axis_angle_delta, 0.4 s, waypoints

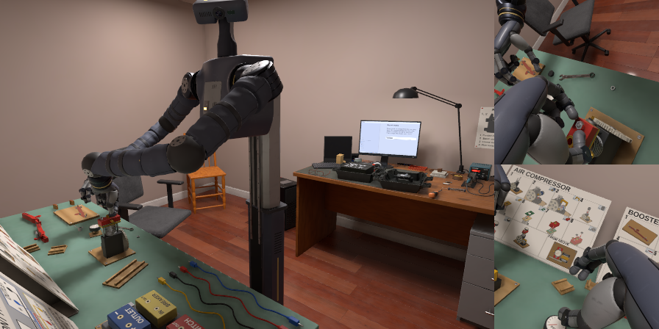R 499 -281 982, 29 51 -81, 83 29 47, 46, tips 15 16 124, 24 77 126, 7 77 126, -10 40 66, -21 39 60. L 472 -64 991, 1 1 -100, 32 95 1, 9, tips 17 -28 106, 18 -60 108, 7 -44 64, -9 -40 58, -22 -40 53. Base. Camera 637 978 1383, -54 -81 -23, -83 56 -2

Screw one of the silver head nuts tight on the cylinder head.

right position: 0.0 0.1 0.1; rotation: -0.83 -0.55 -0.11 0.1; gripper: 4.6; thumb: 0.0 0.0 0.0; index: 0.0 0.0 0.0; middle: 0.0 0.1 0.0; ring: 0.0 0.0 0.0; little: 0.0 0.0 0.0
left position: 0.0 0.3 0.0; rotation: -0.01 -0.01 1.00 45.3; gripper: 0.7; thumb: 0.0 -0.2 0.0; index: 0.0 -0.3 0.0; middle: -0.1 0.1 1.0; ring: -0.1 0.0 0.6; little: 0.1 0.1 0.5
base: 0.0 0.0 0.0
